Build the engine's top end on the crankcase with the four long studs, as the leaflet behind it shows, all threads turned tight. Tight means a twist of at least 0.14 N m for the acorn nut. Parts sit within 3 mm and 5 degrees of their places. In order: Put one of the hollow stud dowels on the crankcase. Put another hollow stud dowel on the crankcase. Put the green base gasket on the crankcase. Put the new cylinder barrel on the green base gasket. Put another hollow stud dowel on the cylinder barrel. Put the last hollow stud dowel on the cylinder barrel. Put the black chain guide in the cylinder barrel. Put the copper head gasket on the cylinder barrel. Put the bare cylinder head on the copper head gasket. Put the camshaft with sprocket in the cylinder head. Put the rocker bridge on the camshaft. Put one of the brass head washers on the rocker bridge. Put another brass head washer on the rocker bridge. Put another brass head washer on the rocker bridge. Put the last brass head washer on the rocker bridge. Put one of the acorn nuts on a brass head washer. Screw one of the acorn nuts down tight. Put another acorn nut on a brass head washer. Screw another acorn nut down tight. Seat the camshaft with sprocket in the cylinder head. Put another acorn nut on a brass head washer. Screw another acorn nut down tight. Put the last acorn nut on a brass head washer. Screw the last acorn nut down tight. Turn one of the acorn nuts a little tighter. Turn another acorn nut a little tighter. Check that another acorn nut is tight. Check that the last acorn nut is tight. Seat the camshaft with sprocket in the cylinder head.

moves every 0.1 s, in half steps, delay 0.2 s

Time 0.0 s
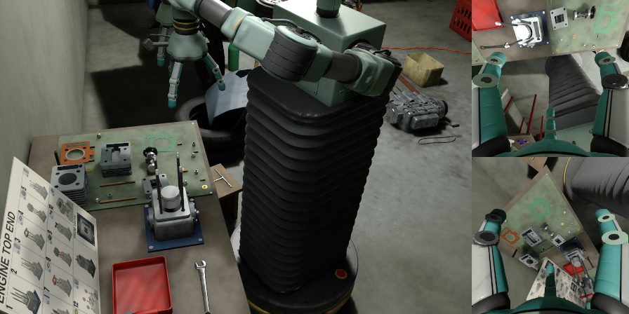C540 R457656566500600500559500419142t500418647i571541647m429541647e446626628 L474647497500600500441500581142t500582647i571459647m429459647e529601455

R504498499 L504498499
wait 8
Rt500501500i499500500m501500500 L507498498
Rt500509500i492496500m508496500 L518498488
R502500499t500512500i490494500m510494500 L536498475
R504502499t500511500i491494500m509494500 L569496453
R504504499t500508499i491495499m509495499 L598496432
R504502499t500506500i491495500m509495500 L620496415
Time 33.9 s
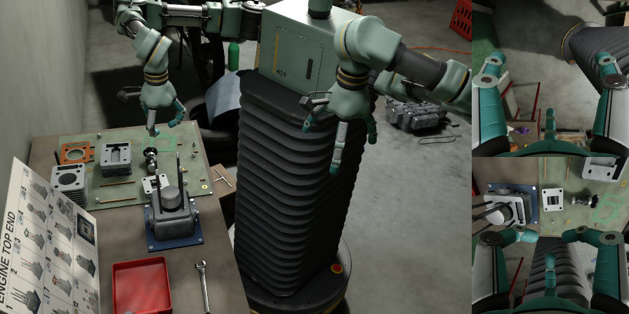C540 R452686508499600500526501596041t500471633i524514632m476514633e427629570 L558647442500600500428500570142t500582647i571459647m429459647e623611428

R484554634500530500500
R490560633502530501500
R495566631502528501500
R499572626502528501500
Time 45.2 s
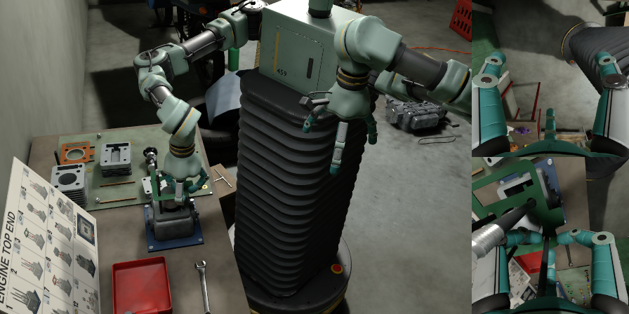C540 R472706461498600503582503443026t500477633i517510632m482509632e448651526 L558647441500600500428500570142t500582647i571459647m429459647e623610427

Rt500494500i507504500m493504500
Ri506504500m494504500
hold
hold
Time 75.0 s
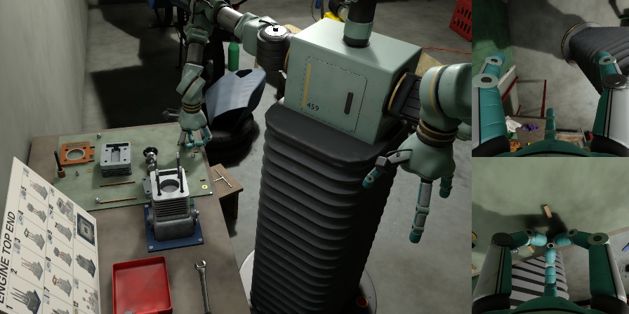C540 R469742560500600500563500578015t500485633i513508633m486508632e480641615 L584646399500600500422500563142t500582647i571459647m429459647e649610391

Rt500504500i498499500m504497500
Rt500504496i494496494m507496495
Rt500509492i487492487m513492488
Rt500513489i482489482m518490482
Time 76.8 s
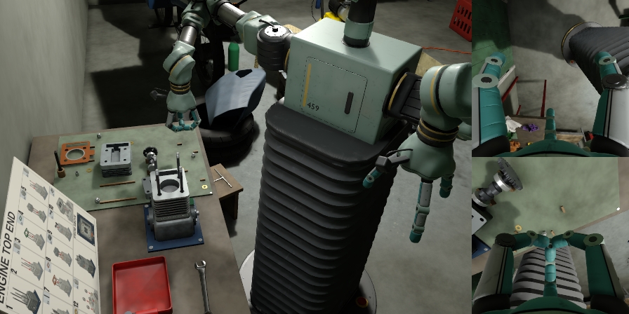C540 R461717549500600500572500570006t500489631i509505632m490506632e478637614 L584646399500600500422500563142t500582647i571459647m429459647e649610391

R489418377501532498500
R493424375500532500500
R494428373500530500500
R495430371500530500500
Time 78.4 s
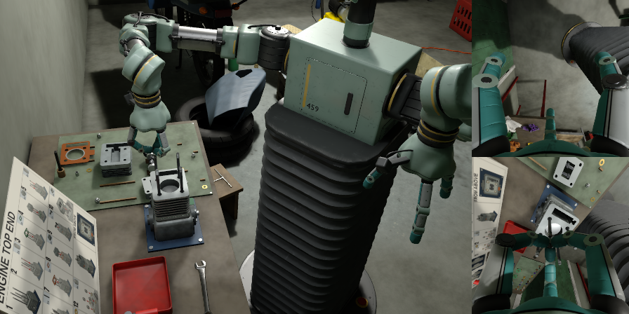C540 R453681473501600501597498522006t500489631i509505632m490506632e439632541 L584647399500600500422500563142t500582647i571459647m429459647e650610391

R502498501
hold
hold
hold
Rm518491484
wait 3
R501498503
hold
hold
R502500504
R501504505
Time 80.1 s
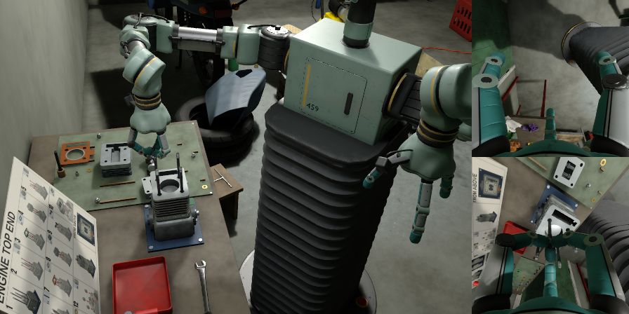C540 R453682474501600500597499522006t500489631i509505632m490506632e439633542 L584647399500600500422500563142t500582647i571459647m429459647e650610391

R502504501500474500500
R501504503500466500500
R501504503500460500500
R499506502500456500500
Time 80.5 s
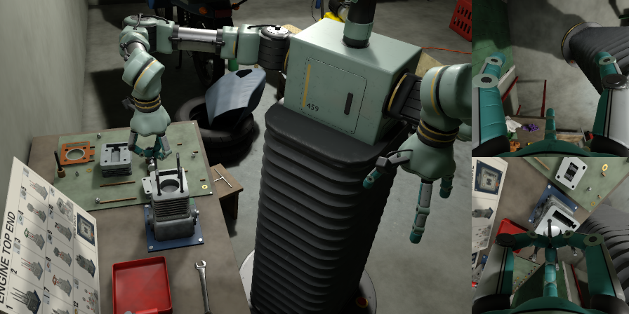C540 R453684473502600501595498533006t500489631i509505631m490506632e439633542 L584647399500600500422500563142t500582647i571459647m429459647e650610391

R499508502500456500500
R499506502498456499500
R501506503498456499500
R501508503500456500500
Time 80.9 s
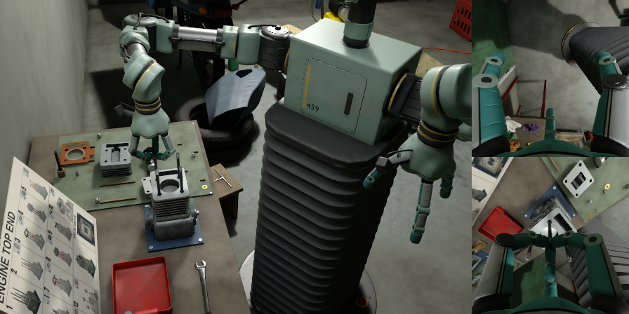C540 R453685473502600501582498557006t500489631i509505631m490506632e439632542 L584647399500600500422500563142t500582647i571459647m429459647e650610391

R501508503499460502500
R501508503499466502500
R501506503500476500500
hold
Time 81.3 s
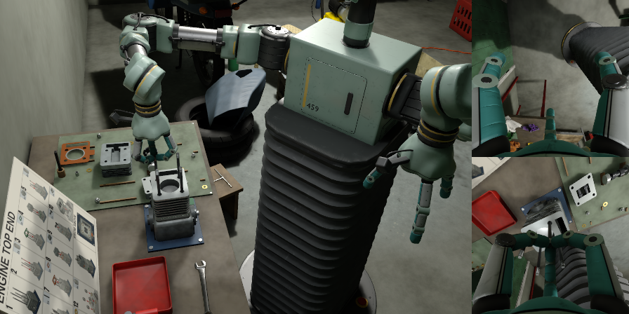C540 R453687473501600501564498577006t500489631i509505631m490506632e439632542 L584647399500600500422500563142t500582647i571459647m429459647e650610391

hold
hold
R501510503498508499500
R502526501499516502500
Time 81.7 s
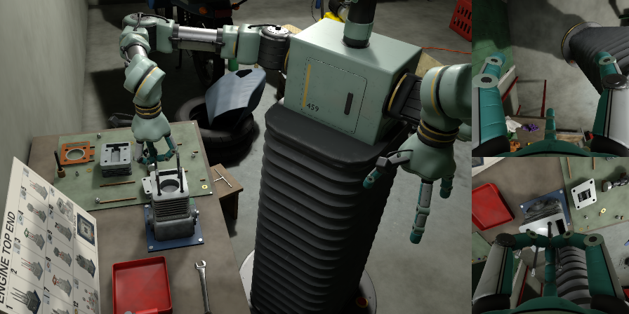C540 R453688473501600502558498581006t500489631i509505631m490506632e439632542 L584647399500600500422500563142t500582647i571459647m429459647e650610391

R502546501499516502500
R503560502
R501564503
R501560503
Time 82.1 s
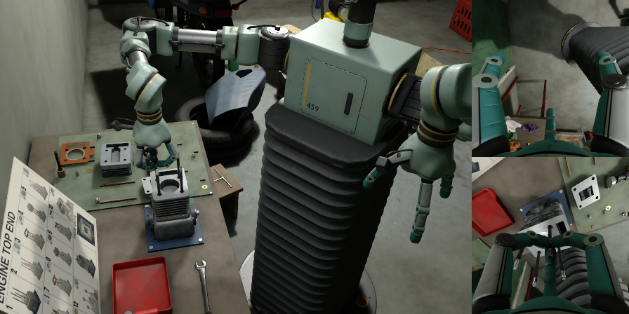C540 R453694473501600501564498577006t500489631i509505632m490506632e439635542 L584646399500600500422500563142t500582647i571459647m429459647e650610391

R501540503
R502522501
R502510501
R502508501
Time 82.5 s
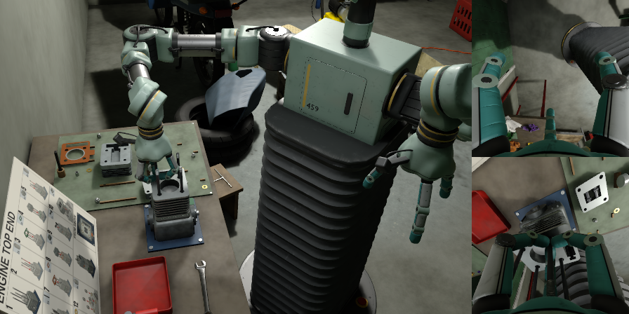C540 R453704473501600501565498576006t500489631i509505632m490506632e439640542 L584647399500600500422500563142t500582647i571459647m429459647e650610391

R501506503
R501504503
hold
hold
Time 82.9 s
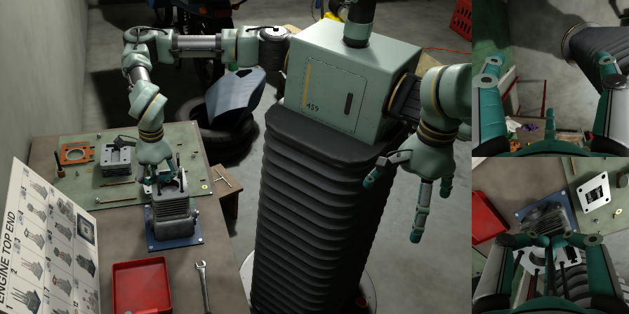C540 R453705473501600501565499576006t500489631i509505632m490506632e439642542 L584646399500600500422500563142t500582647i571459647m429459647e650610391

Rt500506496i491494493m510495492
R501498503t500500501i499500500m501500500
Rt500498500i501501500m499501500
R502492501t500497500i502501500m498501500
R503476502t500496500i503502500m497502500
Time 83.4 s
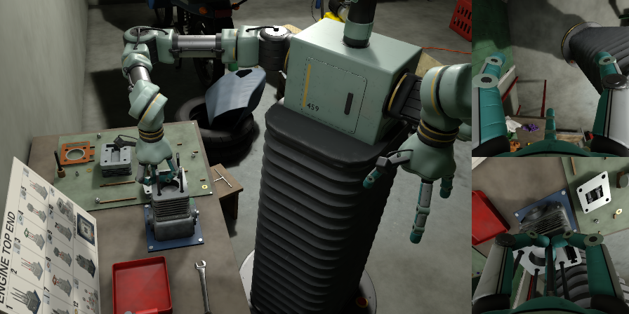C540 R453705473501600501565499576007t500489632i509506632m490506632e439642542 L584647399500600500422500563142t500582647i571459647m429459647e650610391

R503452502t500495500i505503500m496502500
R501416503
R501388503
R502376501497500501500t500499501
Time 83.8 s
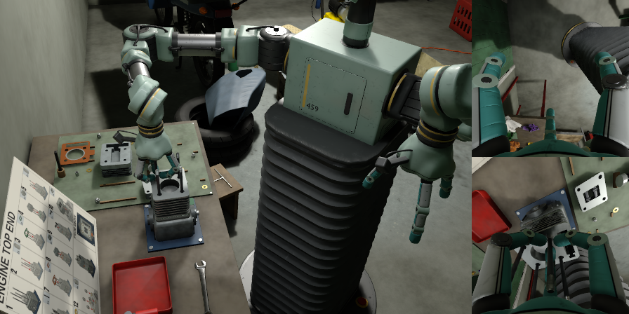C540 R453700473501600501565499576016t500484632i513508632m486508632e439640542 L584647399500600500422500563142t500582647i571459647m429459647e650610391

R502382501
R502410501
R502438501
R502468501
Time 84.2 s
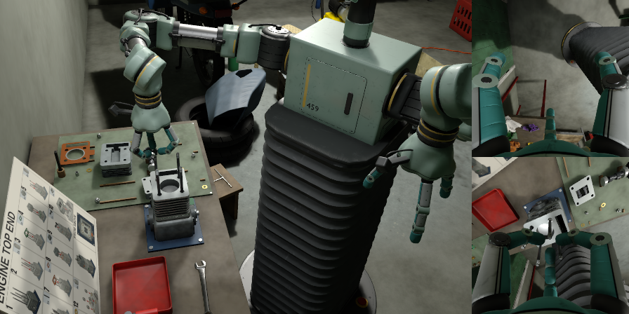C540 R453679473500600500565500576019t500482633i515509632m485509632e439630542 L584646399500600500422500563142t500582647i571459647m429459647e650610391

R501486503
R501496503
hold
hold
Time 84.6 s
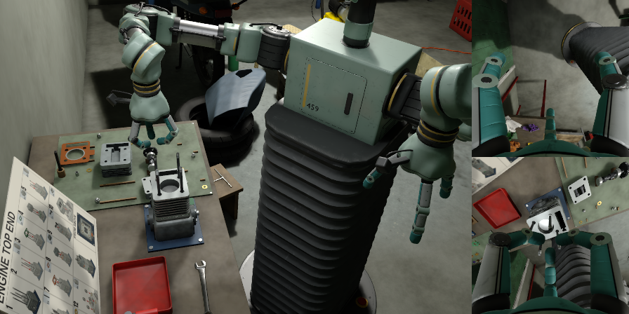C540 R453674473500600500565500576019t500482633i515509632m485509632e440625542 L584647399500600500422500563142t500582647i571459647m429459647e650610391

B500499500
B503491500
B509477500
B513467500
B512467500
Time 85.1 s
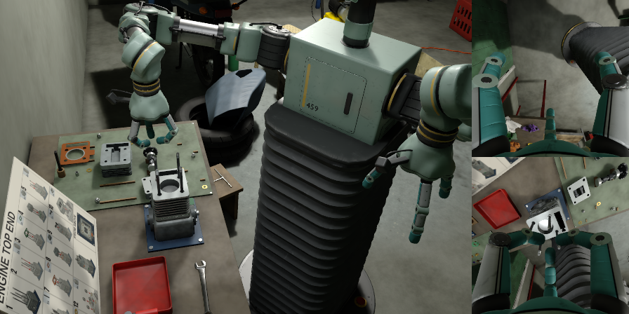C540 R452673474500600500565500576019t500482633i515509632m485509632e438625542 L583647399499600500422499563142t500582647i571459647m429459647e648610391

B508477500
hold
hold
hold
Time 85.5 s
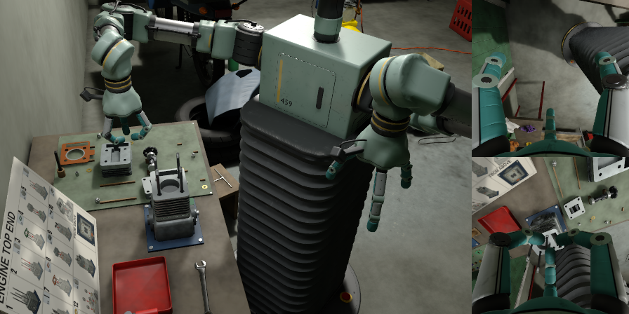C540 R435675480502600500565499576020t500482633i515509632m485509632e426626547 L565646405501600500422501563142t500582647i571459647m429459647e635610395

hold
R490504506500500500500
R481506508
hold
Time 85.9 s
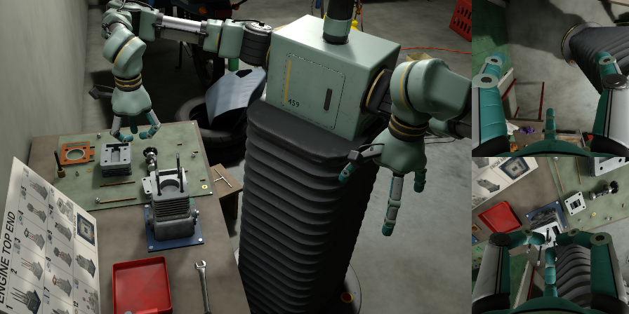C540 R442673477499600500564500577020t500482633i515509632m485509632e426625546 L572647403499600500422499563142t500582647i571459647m429459647e637611396

hold
R509494501
hold
hold
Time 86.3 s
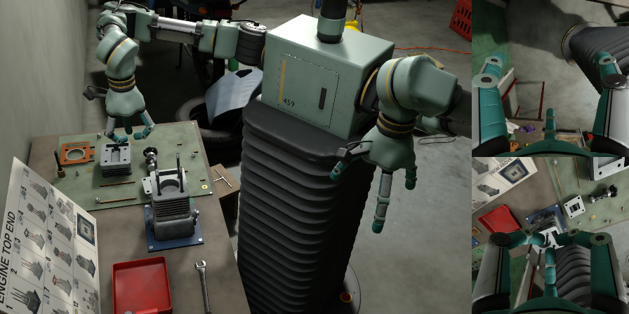C540 R438674478500600500564500576020t500482633i515509632m485509632e426625547 L569646404500600500422500563142t500582647i571459647m429459647e635610395

hold
R495496513t500498500i502501501m498501501
R487492530
R472500558500496500500t500499500
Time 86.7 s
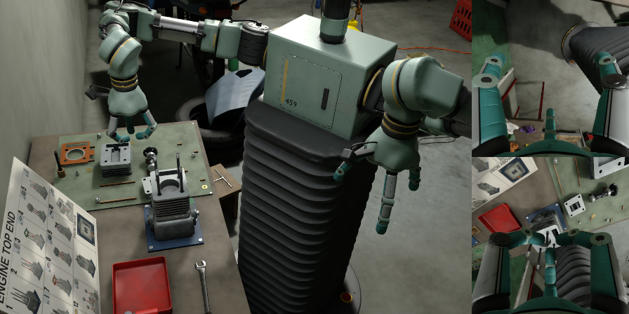C540 R439674478500600500564500577020t500482633i515509632m485509632e426625547 L570647404500600500422500563142t500582647i571459647m429459647e636610395

R455514583500490500500i501500500
R437536598500484500500
R423548601500480500500
R413560595500476500500
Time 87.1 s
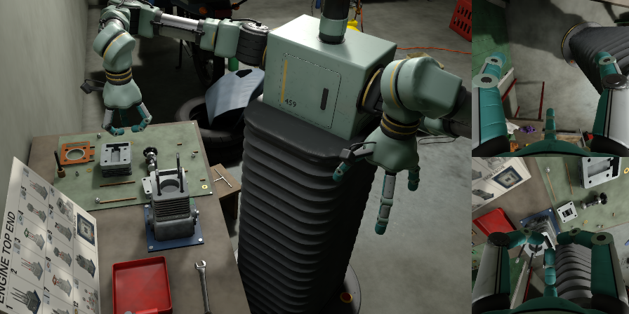C540 R433675489500600500561500579023t500481633i517510633m483509633e426626556 L570647404500600500422500563142t500582647i571459647m429459647e636610395

R408568585500474500500
R405574574500472500500
R403578565499472502500
R402584555501472503500
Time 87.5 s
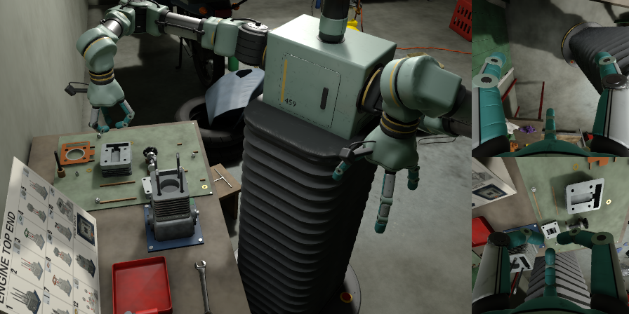C540 R417686505501600500549500587023t500481633i517510633m483510633e430632573 L570646404500600500422500563142t500582647i571459647m429459647e636610395

R402590546501472503500
R404596536501472503500
R409600527499474502500
R420606517499478502500
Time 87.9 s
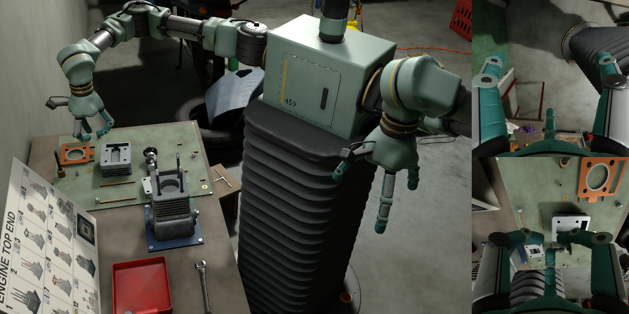C540 R399703515501600500533500594023t500481633i517510633m483510633e431637578 L570646404500600500422500563142t500582647i571459647m429459647e636610395

R434606509499480502500
R454598503499486502500
R474582501499490502500
R488558500
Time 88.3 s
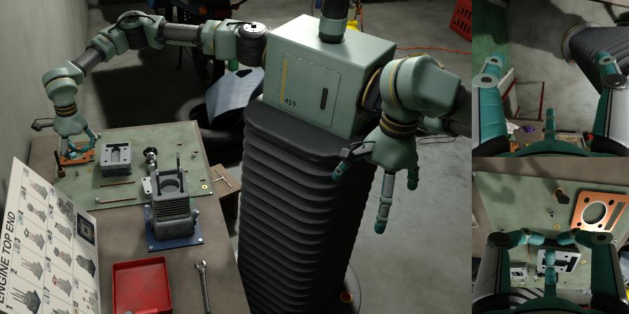C540 R384722518501600500519500598023t500481633i517510633m483510633e429643571 L570646404500600500422500563142t500582647i571459647m429459647e636610395

R498536499
R503518499
R503508499
hold
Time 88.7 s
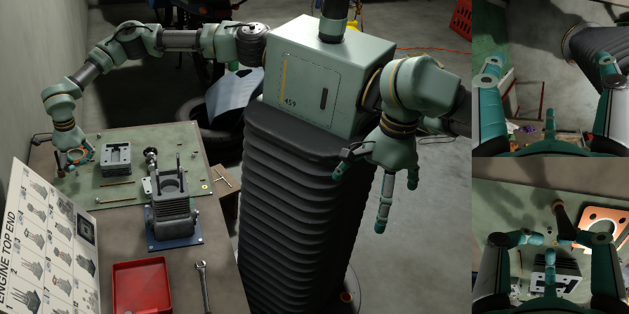C540 R381733518500600500516500599023t500481633i517510633m483510633e428648565 L570646404500600500422500563142t500582647i571459647m429459647e636610395

hold
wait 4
R503494499
hold
hold
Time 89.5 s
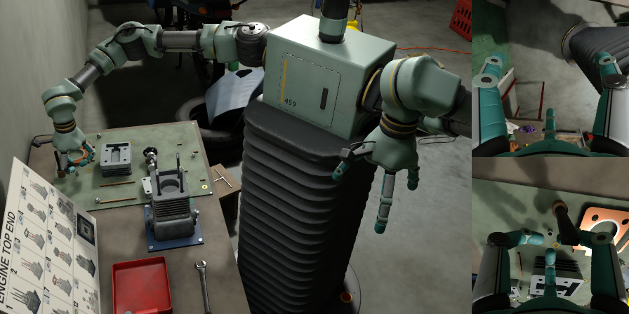C540 R381734518500600500516500599023t500481633i517510633m483510633e428649565 L570646404500600500422500563142t500582647i571459647m429459647e636610395

hold
R502512501
R502524501e495510481
R502532501500498500500
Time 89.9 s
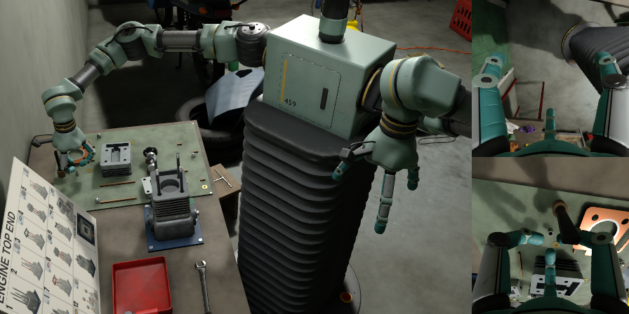C540 R381734518500600500516500599023t500481633i517510633m483510633e428649565 L570646404500600500422500563142t500582647i571459647m429459647e636610395

R500528500
R502522501
R502516501
R503508499
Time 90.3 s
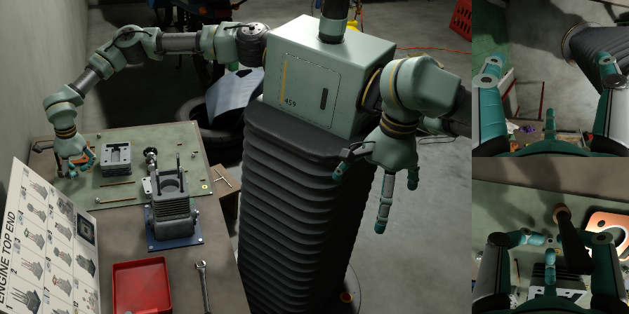C540 R381740518500600500515500599023t500481633i517510633m483510633e428651563 L570646404500600500422500563142t500582647i571459647m429459647e636610395

hold
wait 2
Rt500505500i496498500m504498500
Rm505497500
Rt500505500i496498500
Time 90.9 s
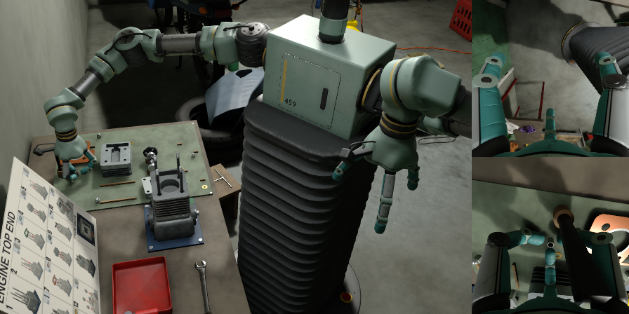C540 R381742518500600500515500599023t500481633i517510633m483510633e428652562 L570646404500600500422500563142t500582647i571459647m429459647e636610395

Rt500504500i495497500m505497500
Rt500504500m505497500
Rt500504500i495497500m505497500
Rt500500499i499499499m501499499
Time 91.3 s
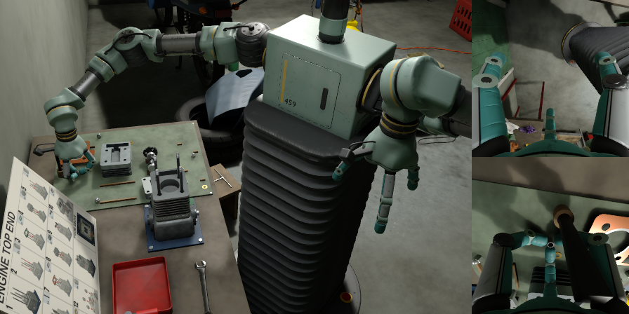C540 R381742518500600500515500599012t500487633i513507633m488507633e428652562 L570646404500600500422500563142t500582647i571459647m429459647e636610395

Rt500505496i492496494m508496493
Rt500510491i486492487m515492486
R502498501t500514489i482490483m519490482
Rt500513491i483490485m517491485
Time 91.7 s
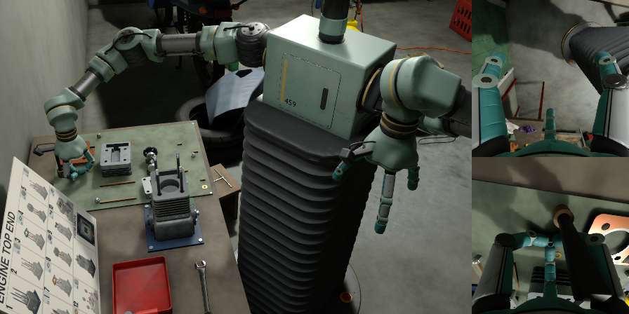C540 R381742518500600500515500599007t500488632i510506633m490505633e428652562 L570646404500600500422500563142t500582647i571459647m429459647e636610395

hold
hold
R503480502
R506460501
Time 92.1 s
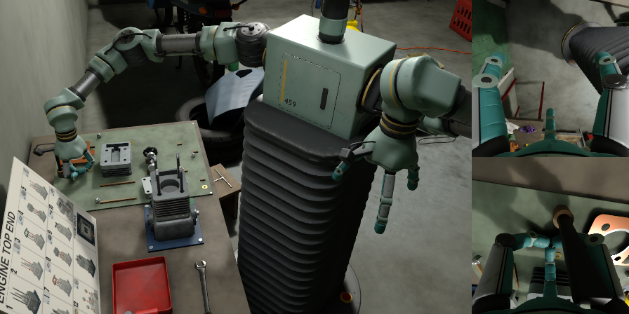C540 R381742518500600500515500599006t500490631i510506632m491505632e428652562 L570646404500600500422500563142t500582647i571459647m429459647e636610395

R520426498502506501500
R536400494500512500500
R563384489500518500500
R585382483500524500500
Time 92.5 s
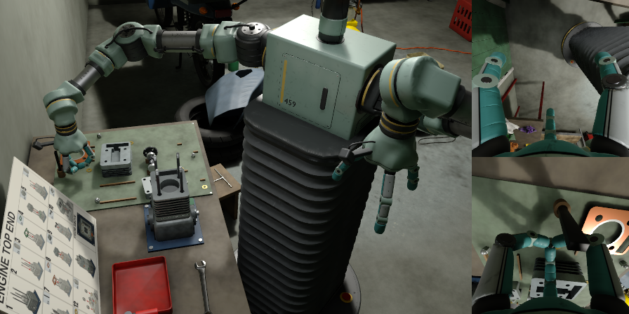C540 R383734518500600500517500598006t500490631i510506632m491505632e428649564 L569646404500600500422500563142t500582647i571459647m429459647e636610395

R601388474501528498500
R610396468501532498500
R615404459501534498500
R617410453501536498500
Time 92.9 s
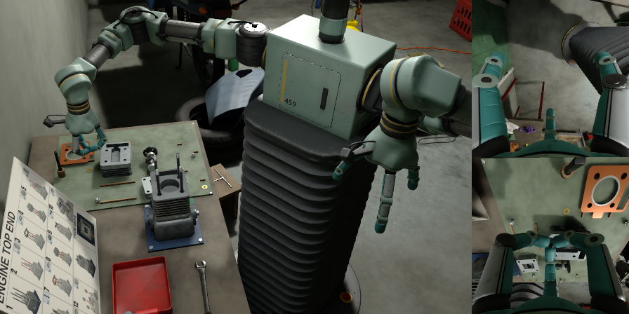C540 R398713514500600500532500595006t500490631i510506632m491505632e430641575 L570646404500600500422500563142t500582647i571459647m429459647e636610395

R618418447501538498500
R621422442501538498500e486472457
R620426436501538498500
R620430432501538498500
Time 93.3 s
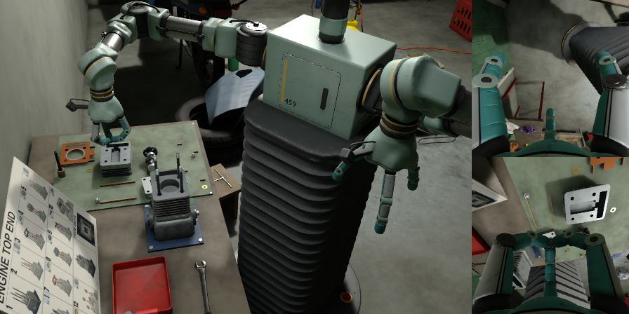C540 R419698505500600500553500585006t500490631i510506632m491505632e431637576 L570646404500600500422500563142t500582647i571459647m429459647e636610395

R617434425501538498500
R615440420501536498500
R612444413501536498500
R611452408499534497500
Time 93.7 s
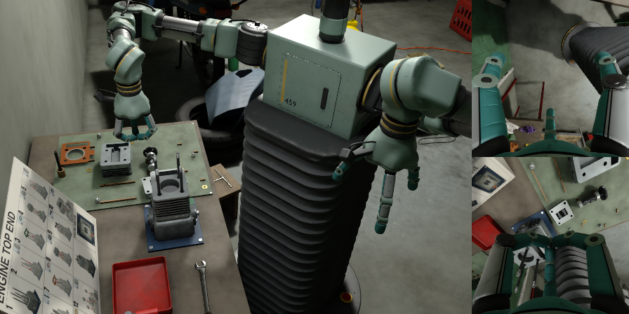C540 R440685493500600501571499570006t500490631i510506632m491505632e427632564 L570646404500600500422500563142t500582647i571459647m429459647e636610395

R607462403499530497500
R600474403499526497500
R583492412500520500500
R564510429500514500500
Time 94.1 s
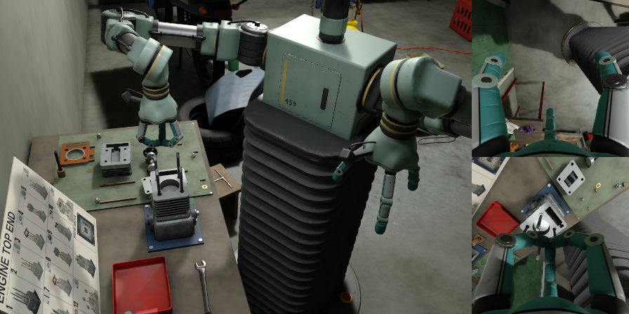C540 R460677475501600501584499554006t500490631i510506632m491505632e425628539 L570647404500600500422500563142t500582647i571459647m429459647e636610395

R537522457i484488485m518491485
R516524481498504499500
R502518497
hold
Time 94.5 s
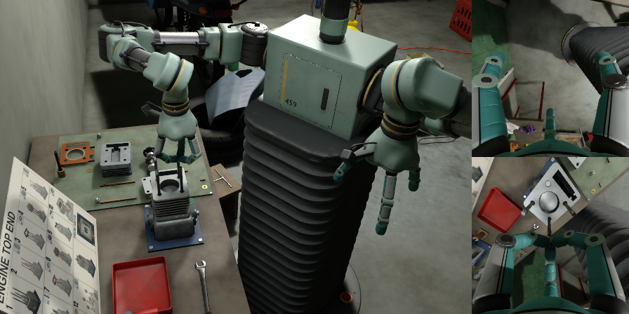C540 R471679463501600501588498547006t500490632i510506632m491505632e428629519 L570647403500600500422500563142t500582647i571459647m429459647e636610395

hold
hold
hold
hold
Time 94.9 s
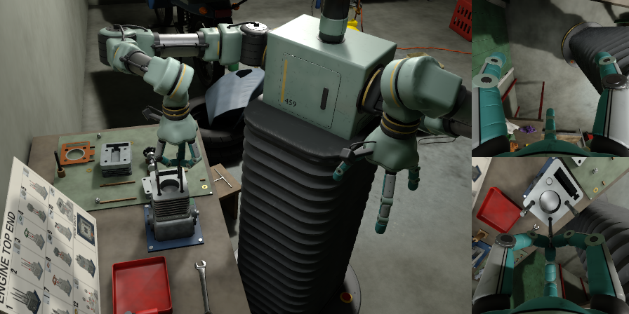C540 R470681463501600501588499547006t500490632i510506632m491505632e428631518 L570646404500600500422500563142t500582647i571459647m429459647e636610395

R501498503
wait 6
R500500504
hold
hold
hold
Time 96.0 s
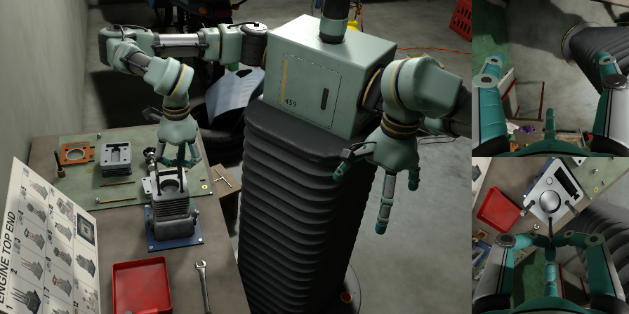C540 R471681463501600501588499547006t500490632i510506632m491505632e428631518 L570647404500600500422500563142t500582647i571459647m429459647e636610395

hold
R500502504
R500506504
R500506504
R501506503500498500500
